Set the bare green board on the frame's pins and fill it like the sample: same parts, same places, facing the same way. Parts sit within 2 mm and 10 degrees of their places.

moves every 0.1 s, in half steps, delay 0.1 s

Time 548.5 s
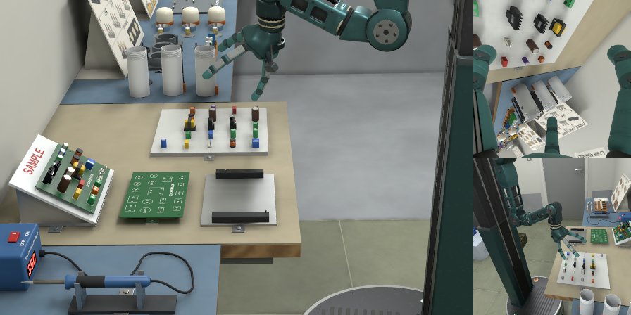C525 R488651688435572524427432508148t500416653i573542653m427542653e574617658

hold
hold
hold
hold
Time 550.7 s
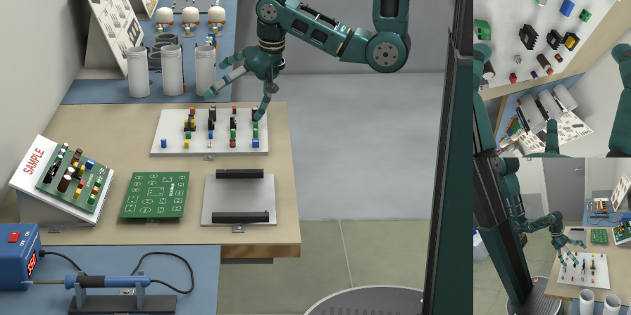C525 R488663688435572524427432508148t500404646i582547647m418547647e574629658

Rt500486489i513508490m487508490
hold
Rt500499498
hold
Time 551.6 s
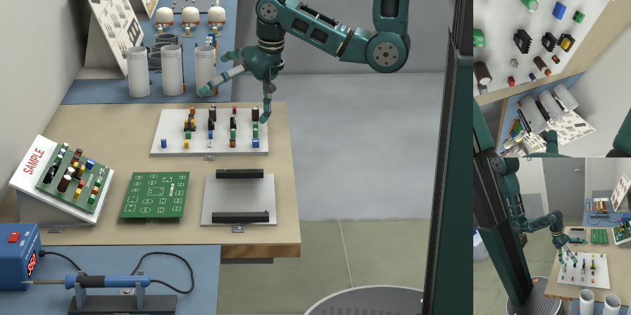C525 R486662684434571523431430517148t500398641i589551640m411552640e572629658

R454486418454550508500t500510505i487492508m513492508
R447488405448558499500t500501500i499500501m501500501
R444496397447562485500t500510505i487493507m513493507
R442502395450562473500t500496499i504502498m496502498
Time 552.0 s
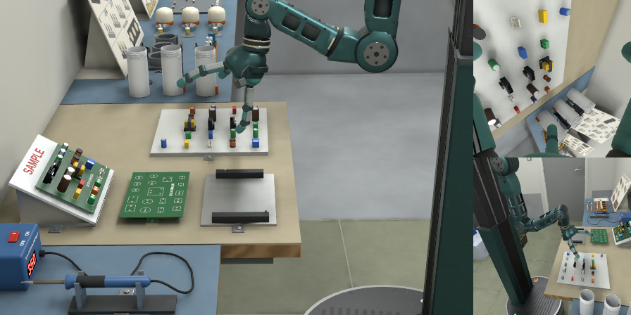C525 R476660666440577523449441563148t500404644i583548645m417548645e560629659

R440504393456558462500t500496498
R438504391462554456500
R438504391464554456500
R438504391464554458500
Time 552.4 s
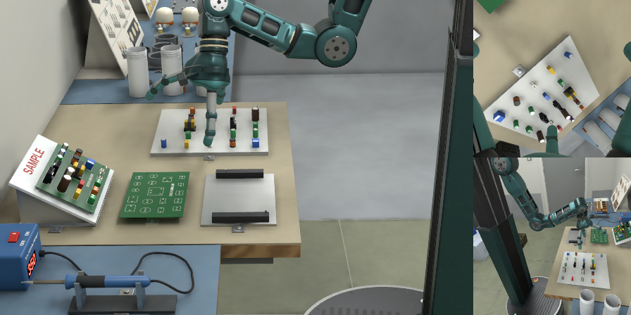C525 R464661643474595516472476593148t500401643i585549644m414549644e534621655

R440506391470558466500
R440508393477566473500
R442510391485568487500
R444512395492566500500
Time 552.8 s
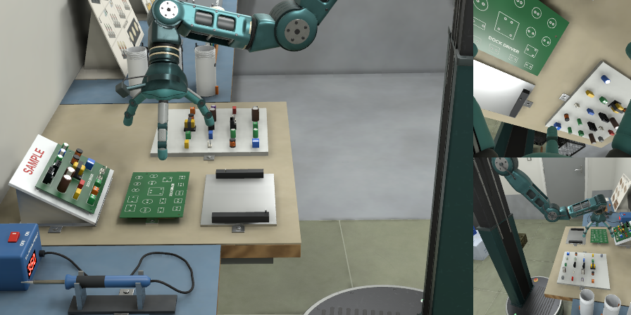C525 R453663619502600502515498599148t500400643i586550643m414550643e518610647

R455516410496554508500
R464518430499540512500
R478524457501524512500
R487526481500512508500
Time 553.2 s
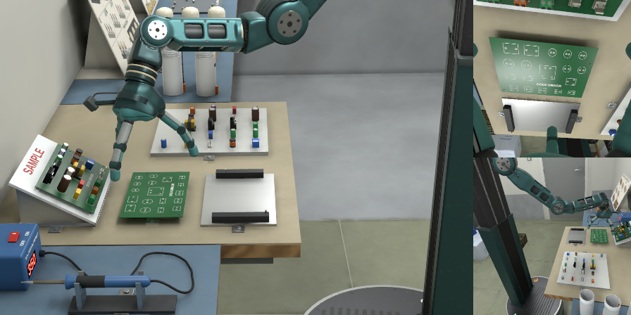C525 R444666601498600500548501588148t500400643i586550643m414550643e516606638

R494518494
R498506498
R500502500500500502500
hold
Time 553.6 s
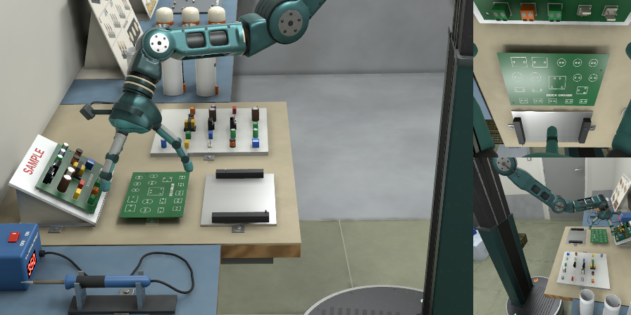C525 R443669599496600500551502586148t500400643i586550643m414550643e516606638

hold
R504512504
R508528508500502500500
R511546511
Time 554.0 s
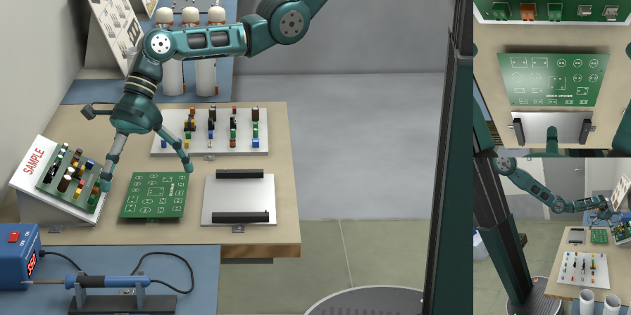C525 R444671600496600500551502586148t500400643i586550643m414550643e517607638

R511556509
R508552508
R504538504
R500520500
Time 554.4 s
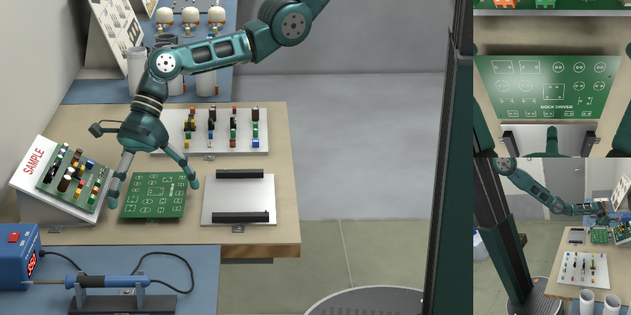C525 R445682602496600500552502585148t500400643i586550643m414550643e516607638

hold
hold
hold
Rt500503502i497498502m503498502
Rt500506504i495497504m505497504
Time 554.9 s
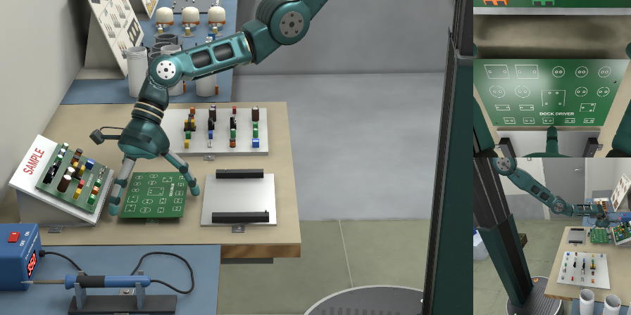C525 R445683602496600500552502585148t500401643i586550643m414550643e516606638

Rt500505504i495497504m505497504
Rt500504503i496498504m504498504
Rt500503502i495497503m505497503
Rt500503502i494497504m506497504
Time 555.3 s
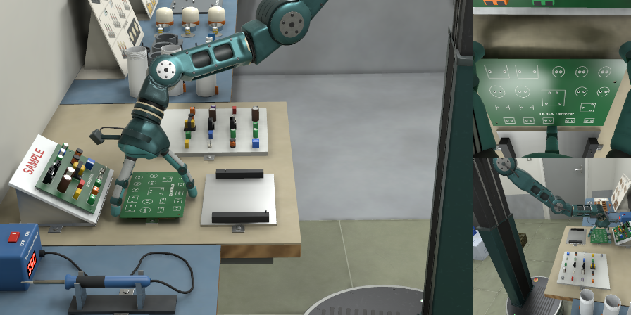C525 R445683602496600500552502585148t500407647i581547648m419547648e516606638

Rt500503502i494497504m506497504
Rt500503502i499500500m501500500
Rt500504502
Rt500505502
Rt500505503
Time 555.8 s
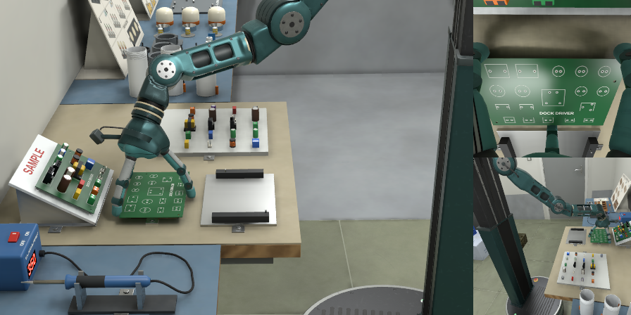C525 R445683602496600500552502585148t500410650i578545649m421546649e516606638

Ri501501500m500500501
Rt500501500i498499501m503498502
Rt500504501i491495504m511494505
Rt500509502i484491506m518490506
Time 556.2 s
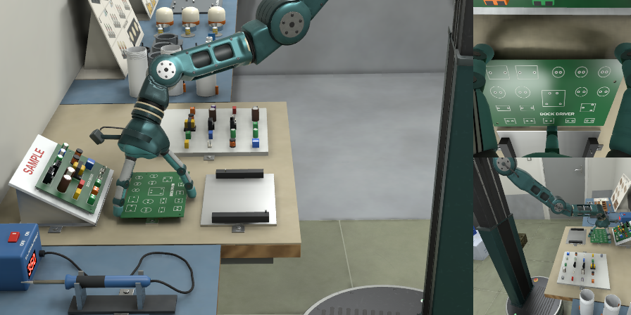C525 R445683602496600500552502585148t500413651i577544650m421545649e516606638

Rt500511503i484491505m519490506
Ri487493504
Ri488493504m518490507
Rt500507502
hold
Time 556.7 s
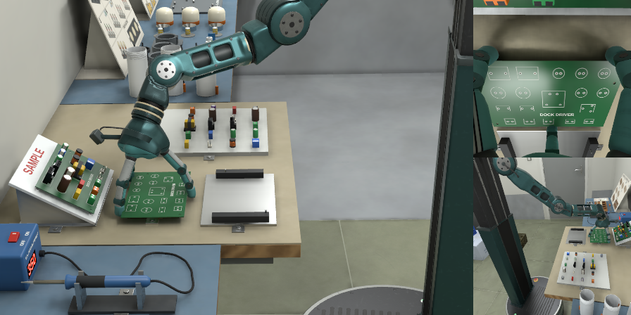C525 R445683602496600500552502585148t500419652i569540653m420546648e516606638

hold
R500484500
R504468500
R518464499
R538470500
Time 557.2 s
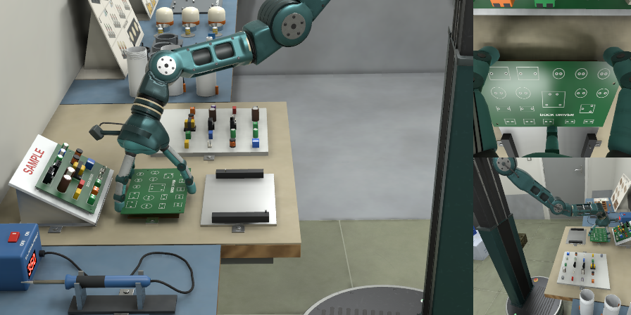C525 R446679601496600500552502585148t500419653i568540653m420546648e519609639

R568482498
R594492497
R612498498500500500500
R616500498
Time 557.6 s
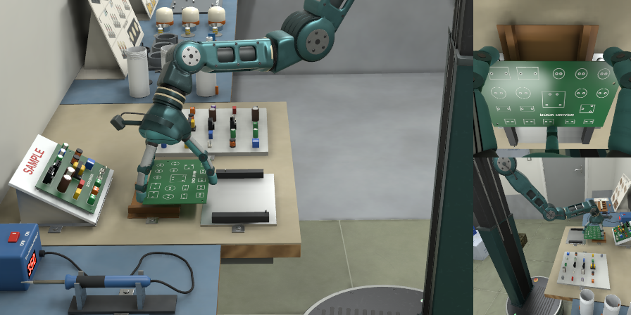C525 R462676601495600500552502585148t500419653i568539653m420546648e537621643

R606502498
R588504497
R558512497
R532518498
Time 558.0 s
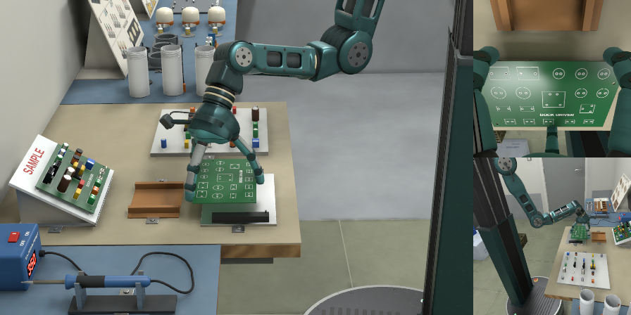C525 R483677601495600500552503585148t500419653i568539653m420546648e553627648

R512512499
hold
R500500500
R500500500
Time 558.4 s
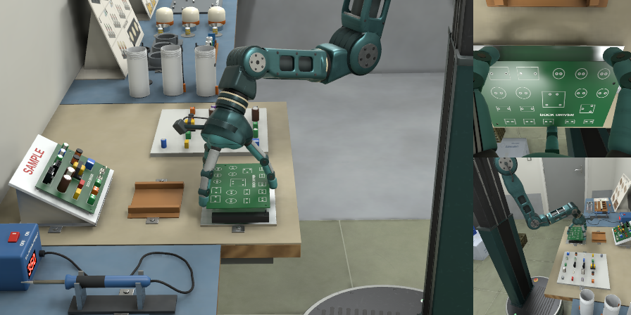C525 R486679601495600500552502586148t500419653i568539653m420546648e554627649

hold
R498504500
R498508500500500502500
R500510500
R502510500
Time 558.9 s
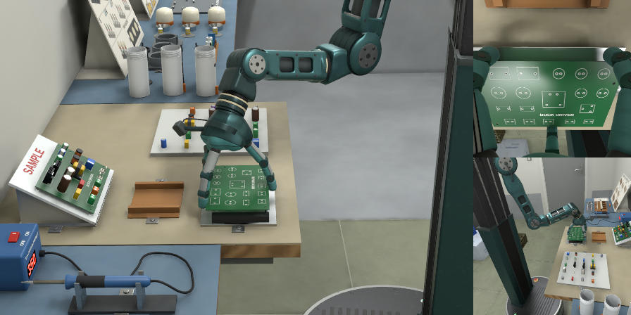C525 R486680600495600500552503585148t500419653i568539653m420546648e555627649

R500508500
R500508500
R500508500
R500506500
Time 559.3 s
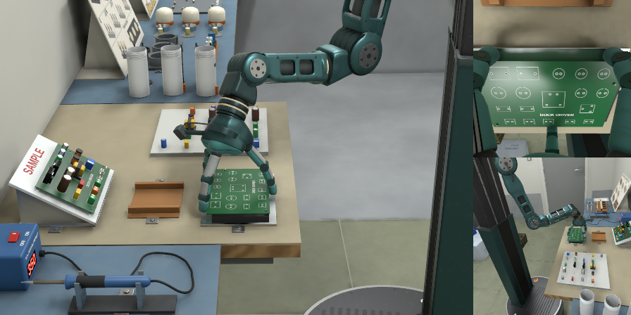C525 R486682600495600500552503585148t500419653i568539653m420546648e555627649

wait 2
Rt500504501i494496502m517490507
Rt500496498i502501499m508495504
Rt500488494i512507494m500500499
Rt500486493i514508492m497502497
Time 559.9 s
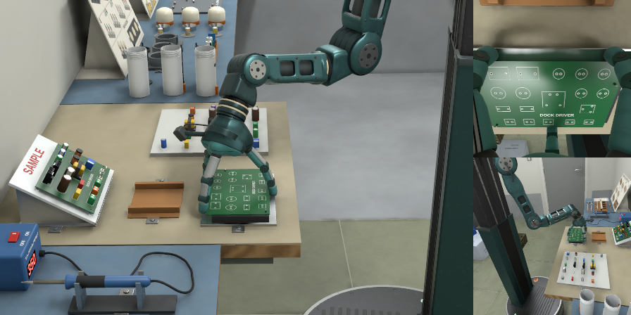C525 R486682600495600500552502586148t500414650i572542652m420546648e555627649

Rt500487493i513508492m496502497
Rt500495497i507504496
Rt500499500i502501499
Rm500500501
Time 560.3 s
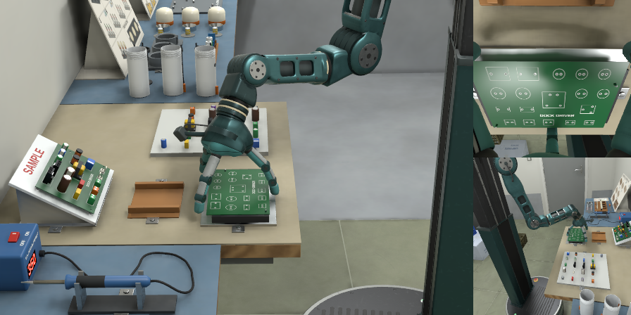C525 R486683600495600500552503586148t500403644i584549645m416548645e555627649

Rm501500500
hold
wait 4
R500496500
R500486500e500484500
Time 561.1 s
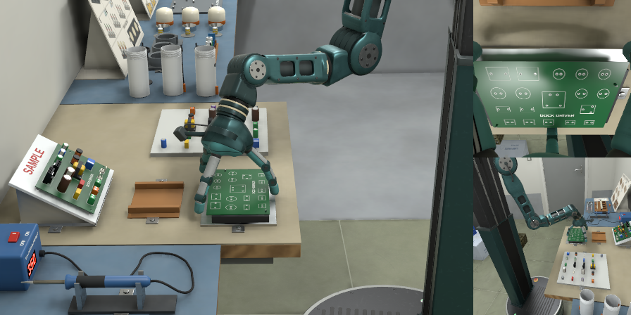C525 R486682600495600500552503586148t500404645i584548645m417548645e555627649

R500470500e500466500
R500454500e500456500
R500446500e500456500
R500450500e500458500
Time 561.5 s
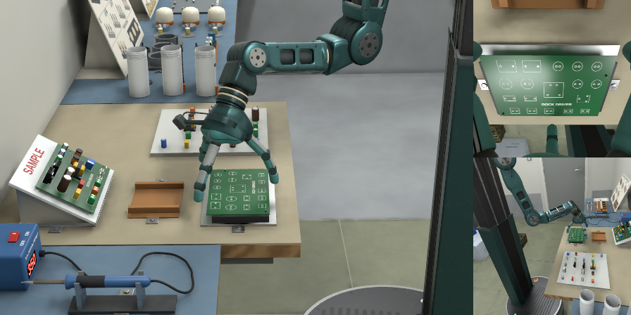C525 R486673600494600500552503586148t500404645i584548645m417548645e555619649

R500456500e500458500
R500460500e500458500
R500458500e500458500
R500460500e500458500
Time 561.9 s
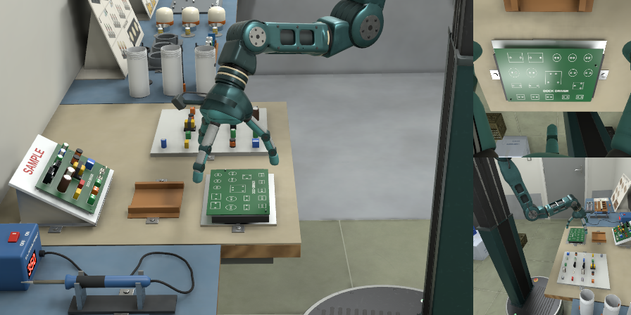C525 R486664600495600500552503586148t500404645i584548645m417548645e555610649

R500470500e500458500
R500486500e500474500
hold
hold
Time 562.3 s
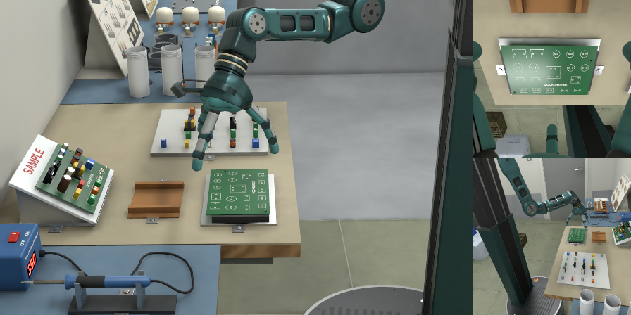C525 R486660600495600500552503586148t500404645i584548645m417548645e555604649

hold
hold
R501496518500498494500t500503502i497499502m500500501
R500494540499494488500t500509505i493496505m505497504
R502494566500490492500t500512507i489494507m509495507
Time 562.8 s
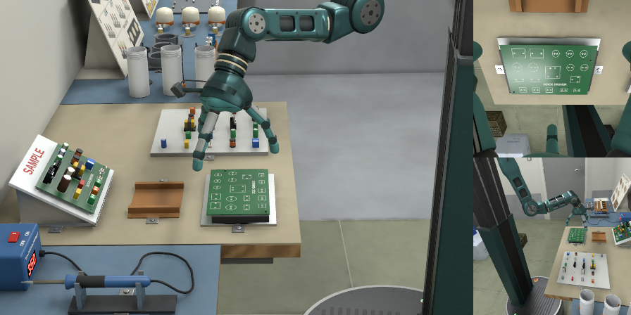C525 R486660603497600500551501586148t500405647i582548646m417548645e554605650

R502498584500488496500t500511505i489494506m510494507
R505500592500488498500t500508502i490494503m510494504
R505500594500486500500t500506501i491495501m511494502
R505500594502486500500i490494500m510494500
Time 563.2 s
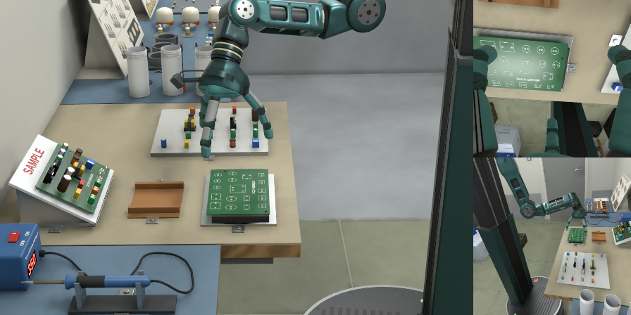C525 R487659621500600499543501590145t500419652i569540653m429541652e558606655

R505502594502486500500t500503500i490494500m510494500
R503502594502488500500t500506500i490494500m510494500
R503500594502488500500t500509500i490494500m510494500
R503500596502486500500t500510500i490494500m510494500
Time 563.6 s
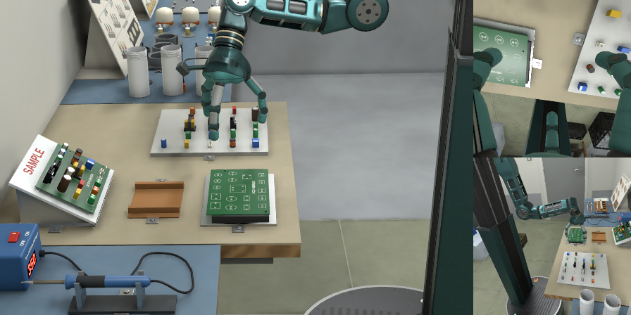C525 R488659641500600500534501594121t500425653i557533652m442533653e559606659

R503502594500486500500t500509500i490494500m510494500
R503502594500488498500t500508499i490494500m510494500
R503500594502488498500t500508499i490494500m510494500
R503500594502486500500t500509500i490494500m510494500
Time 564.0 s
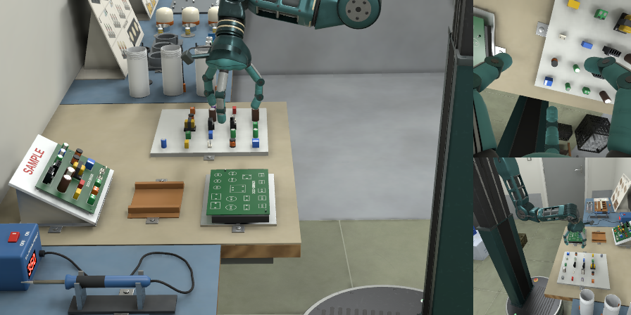C525 R488660661500600499524501597094t500437653i545526652m454526653e556605663

R503500594502486504500t500510500i490494500m510494500
R505500592504488508500t500510500i490494500m510494500
R507500590509488514500t500510500i490494500m511494500
R507502590511488515500t500512500i489494500m511494500
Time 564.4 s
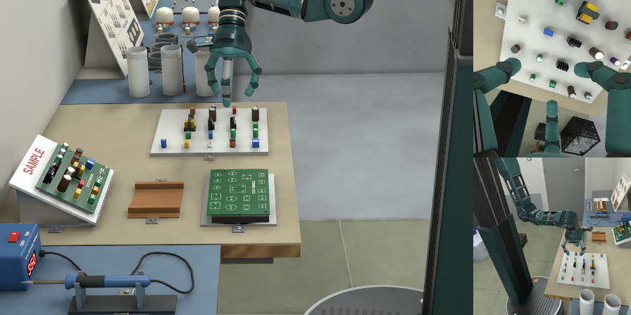C525 R489660681495600500515500599068t500450652i533519653m466519653e553604668

R505502590511488513500t500512500i489494500m511494500
R503504586510488507500t500512500i490494500m511494500
R502508578508490502500t500512500i495497500m505497500
R501514556504492498500t500512500i496498500m505497500
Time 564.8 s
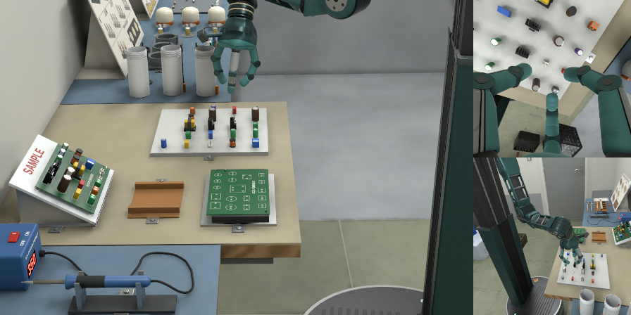C525 R490660701487599506506494600039t500465652i520512653m479512653e550602675

R500524532500496494500t500512500
R499542516493498486500t500501500i496498499m504498499
R498556504489500481500t500504498i491495496m508495496
R498554500491500482500t500504500i499500500m500500499
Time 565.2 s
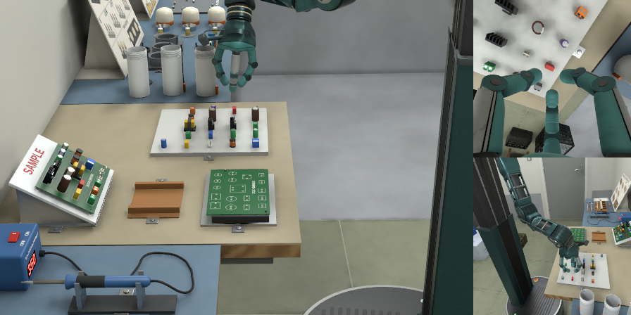C525 R490668707493600503502497600026t500475652i517510652m483510652e543598682

R500542500495500490500t500506499i497498499m504498499
R500522500t500508498i493496497m507496497
Rt500499500i503501501m498501501
R502498498500500500500t500499501m495503502
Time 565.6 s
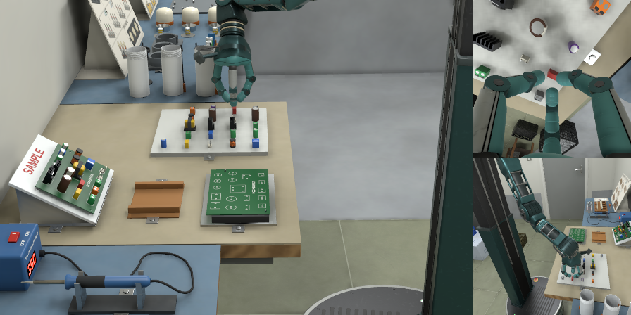C525 R490675707500600500503500600011t500483651i511506650m489506650e539596685

hold
R500502500
R498512502
R500522502
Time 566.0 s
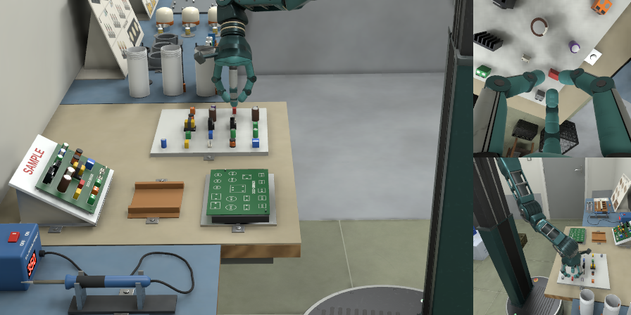C525 R490675707500600500502500600022t500480652i517510652m483510652e539596685

R502526500
R502524500
R500514500
hold
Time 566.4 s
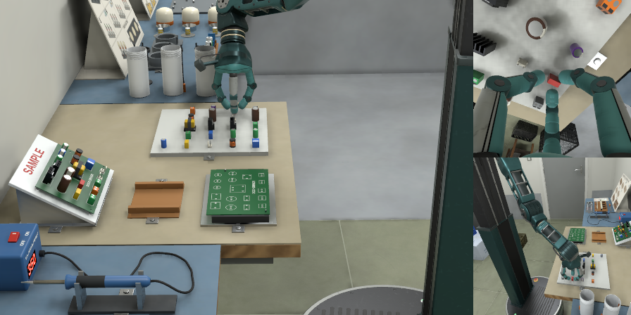C525 R491680707500600500502500600022t500480652i517510652m483510652e537594687

hold
Rt500502500i498499500m502499500
Rt500504500i496498500m504498500
Rt500504500
Rt500504500i496498500m504498500
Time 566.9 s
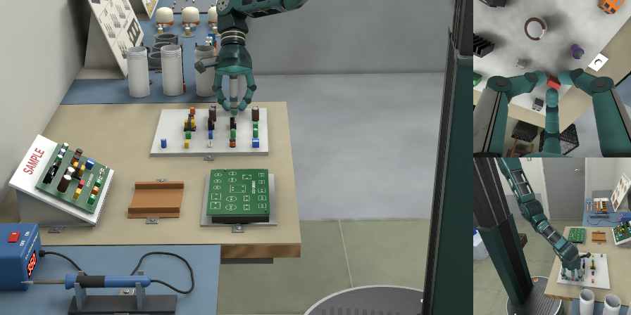C525 R491681707500600500502500600017t500483652i515508652m485508652e537594687

Rt500504500i496498500m504498500
Rt500504500i496498500m504498500
Rt500504500i496497500m504498500
Rt500502499i496498498m504498498
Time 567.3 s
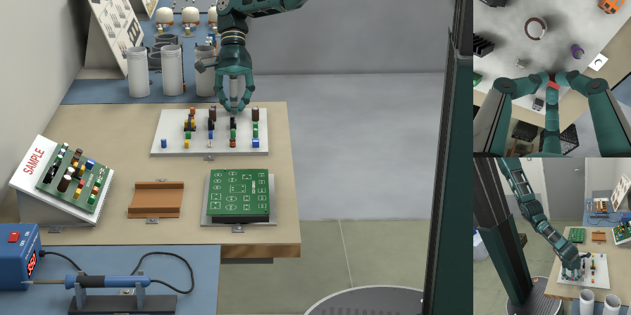C525 R491680707500600500502500600010t500487653i512507653m488507653e537594687

Rt500506496i491495494m509495494
Rt500509494i486492491m514492491
Rt500509495
R500502500
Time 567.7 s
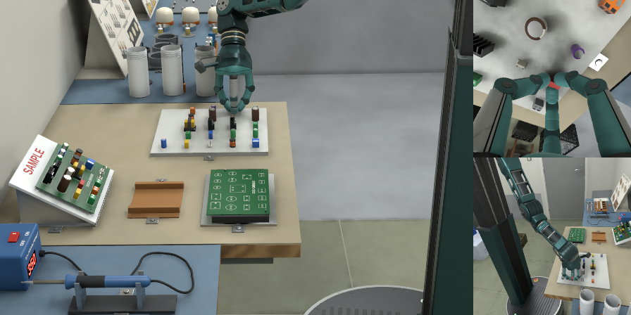C525 R491681707500600500502500600007t500488651i510506652m490506652e537594687

R500504500
hold
hold
R500486500
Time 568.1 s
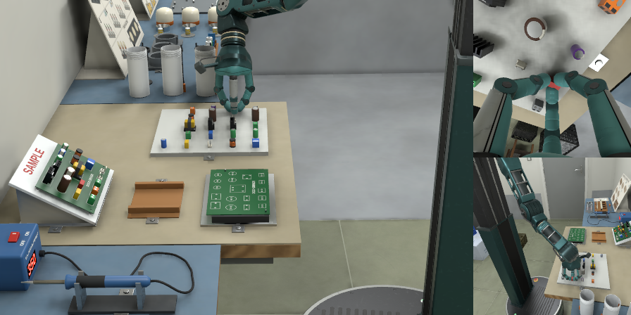C525 R491681707500600500502500600007t500489651i510506652m490506652e537594687

R500470498
R500460492
R501462482
R504474456
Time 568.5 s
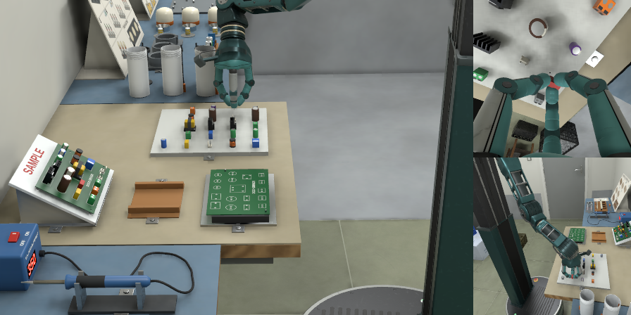C525 R491675706500600500502500600007t500489651i510506652m490506652e540597683

R504486428
R505494402
R504498384
R505500376
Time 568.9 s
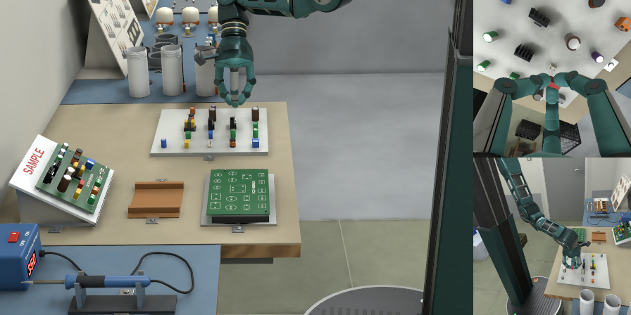C525 R491672689500600500502500600007t500489651i510506652m490506652e549603671

R505500376
R507502375500502500500
R505502374
R505500376
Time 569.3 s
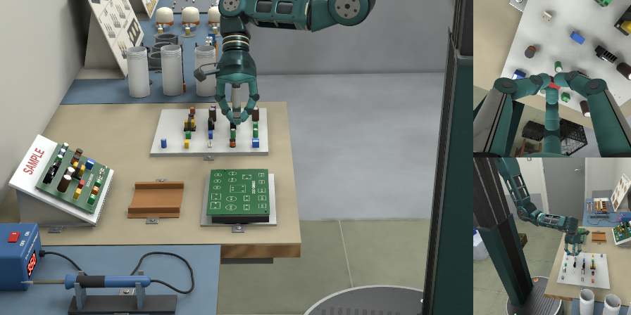C525 R493672662501600501503499600007t500489651i510506652m490506652e557605662

R505500376
R505500376
R503500376
R505500376
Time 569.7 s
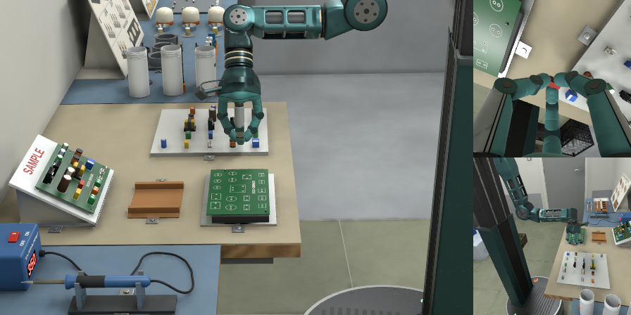C525 R494672635501600501503499600007t500489651i510506652m490506652e559606657

R505500376
R503500376
R501502376
R502504388
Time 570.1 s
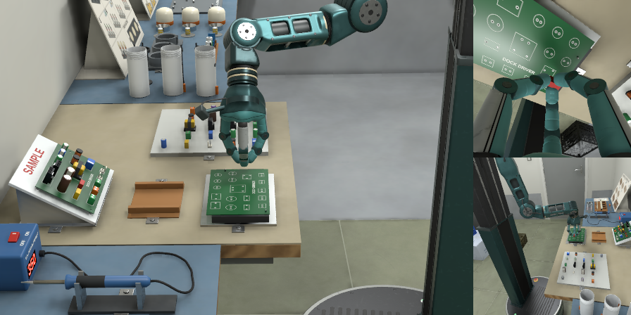C525 R496672608501600501503499600007t500489651i510506652m490506652e555605651

R501506406
R501514438
R500518466
R499514488t500507497m513493492
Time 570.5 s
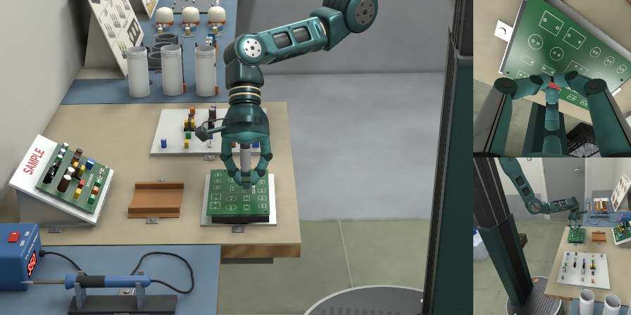C525 R496674591501600501503499600007t500489651i510506652m490506652e550603644

R498504498
hold
hold
R500504500498500498500
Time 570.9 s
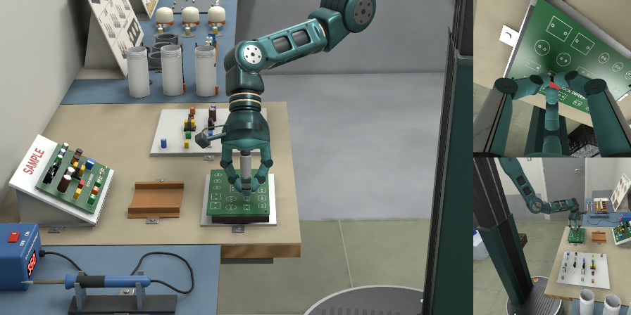C525 R496675590500600500503500600007t500488651i510506652m490506652e549603644

R498506502496500498500
R498506502
R498506502
R500506500
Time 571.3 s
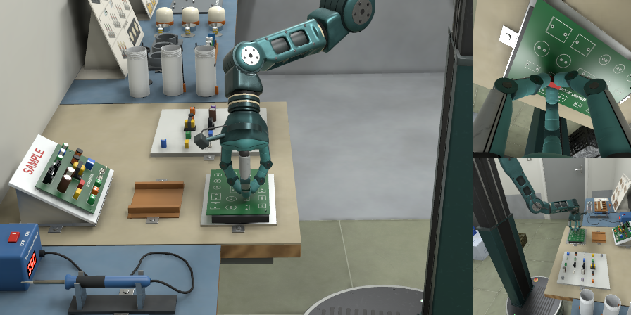C525 R496676590501600498503501600007t500488651i510506652m490506652e549602644

R500506500
hold
hold
R500500500
